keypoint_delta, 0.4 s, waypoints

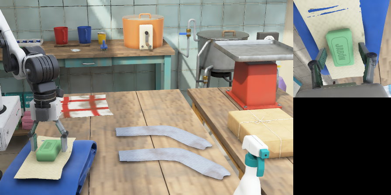R -298 529 1049, -1 100 0, 100 1 -5, 80. Base. Camera 625, 0 33 94, 100 0 0

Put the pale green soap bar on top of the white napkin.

R502382541505500499496500500 B500500500
